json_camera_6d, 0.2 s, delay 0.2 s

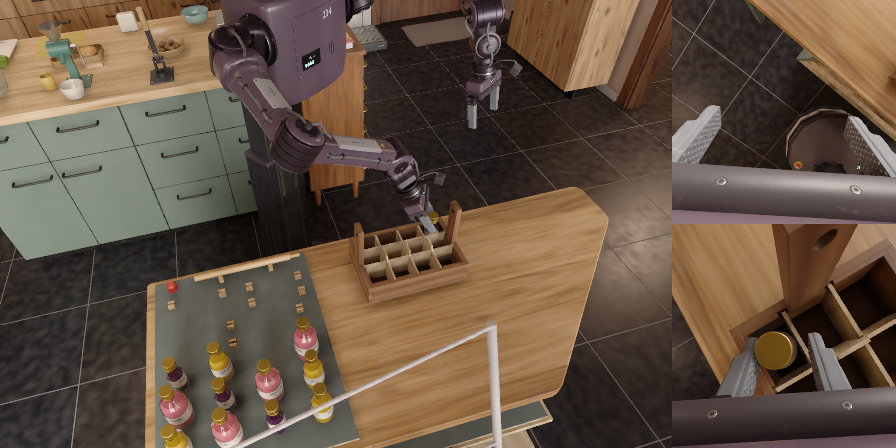R 269 -5 1347, 52 66 54, -19 71 -68, 42. L 426 -316 1392, 17 77 62, -67 55 -50, 110. Base. Camera 1070, -5 -70 -71
{"right": {"position": [0.269, -0.005, 1.347], "rotation": [0.831, -0.256, -0.494, -0.188, 0.707, -0.682], "gripper": 0.042}, "left": {"position": [0.426, -0.316, 1.392], "rotation": [0.727, 0.326, -0.605, -0.665, 0.554, -0.501], "gripper": 0.110}, "base": [0.000, 0.000, 0.000]}

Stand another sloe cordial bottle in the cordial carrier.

{"right": {"position": [0.266, -0.022, 1.331], "rotation": [0.831, -0.256, -0.494, -0.189, 0.705, -0.684], "gripper": 0.042}, "left": {"position": [0.424, -0.318, 1.392], "rotation": [0.726, 0.325, -0.606, -0.665, 0.553, -0.501], "gripper": 0.110}, "base": [0.000, 0.000, 0.000]}
